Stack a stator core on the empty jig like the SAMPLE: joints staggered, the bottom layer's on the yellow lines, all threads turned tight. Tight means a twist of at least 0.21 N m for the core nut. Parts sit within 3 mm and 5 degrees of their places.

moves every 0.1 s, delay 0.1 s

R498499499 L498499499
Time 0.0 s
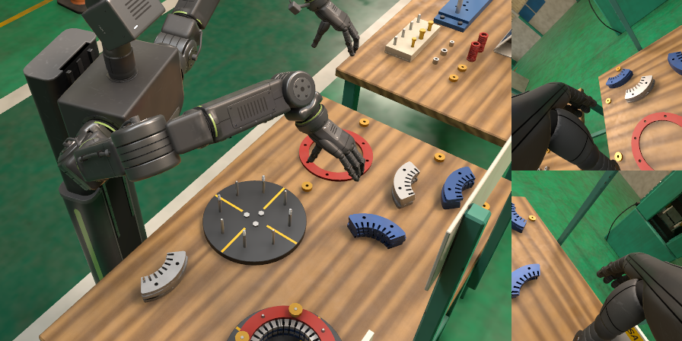C546 R540709454500600500594500466081t513490603i518589604m503590605r489590602l476588586e454664420 L549707555500600500406500533081t513510603i518411604m503410605r489410602l476412586e478676619

L499499501
L502499507499498499500
L507499517497496499500e497508506
L513500531494493499500e493514511
L519503545491491499500e491523516
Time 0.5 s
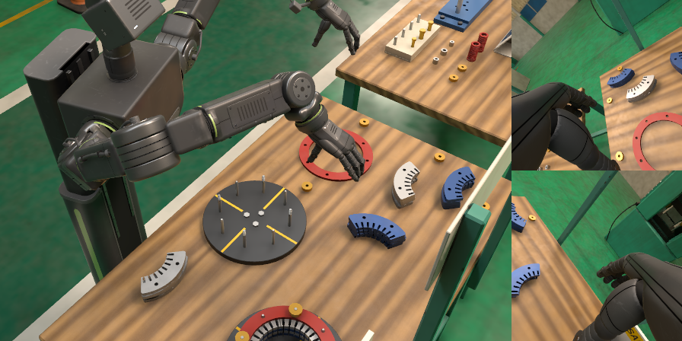C546 R540709454500600500594500466081t513490603i518589604m503590605r489590602l476588586e454664420 L550707557500600499405500532081t513510603i518411604m503410605r489410602l476412586e477677620

L524509557488489499500e490531519
R499500500 L527518564486488499500e492541520
R499500500 L530531567485488500500e497549518
L532545562485489502500e503556514
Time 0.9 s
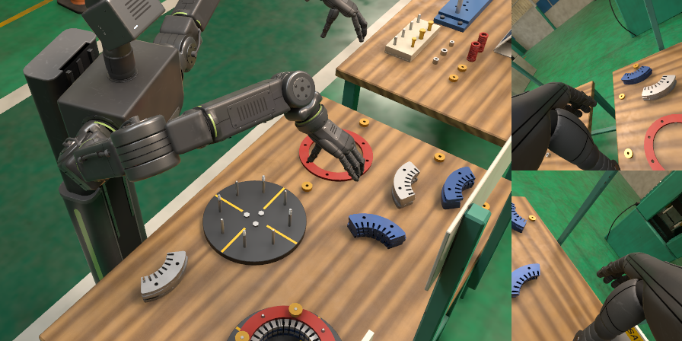C546 R540709454500600500594500466081t513490603i518589604m503590605r489590602l476588586e454664420 L557709573502599487402504521081t513510603i518411604m503410605r489410602l476412586e474687626

L534559552485491503500e512559508
L536571534487495504500
L539578512490500505500e531561491
L541580490494504505500e542556480
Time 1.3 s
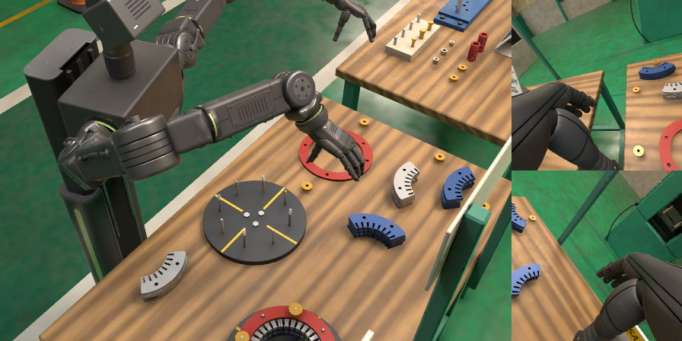C546 R540709455500600500594500466081t513490603i518589604m503590605r489590602l476588586e454664420 L569726591501595469401504510081t513510603i518411604m503410605r489410602l476412586e476705630

L543575468498509504500e549546470
L544564451503512502500e554532462
L542550441508515500500e555519456
L540534438512516497500e553506453
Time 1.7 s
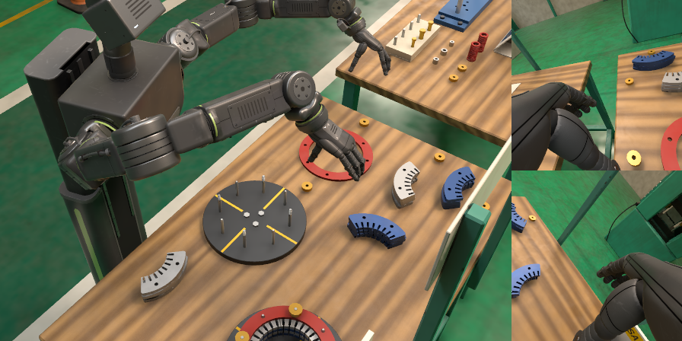C546 R540709454500600500594500466081t513490603i518589604m503590605r489590602l476588586e454664420 L582751585493593464401499517081t513510603i518411604m503410605r489410602l476412586e490721622

L537519441515516495500e549494452
L534505448517515493500e544486453
L530495457518513492500e536481457
L526488467517511491500e528480463
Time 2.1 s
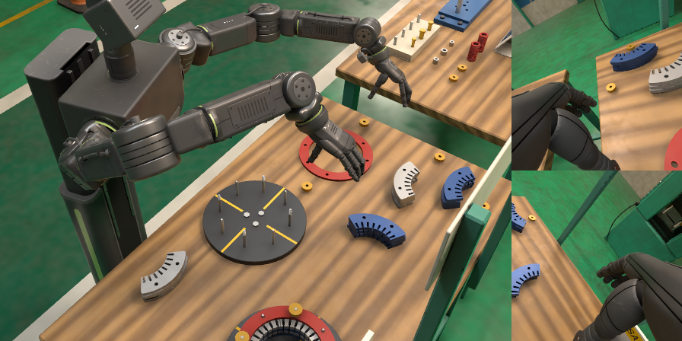C546 R540709454500600500594500466081t513490603i518589604m503590605r489590602l476588586e454663420 L593760568490597476405498532081t513510603i518411604m503410605r489410602l476412586e506721607

L520485476515509492500e521479470
L515485484512506493500e515484477
L509488490508503495500e509489485
Le506494491
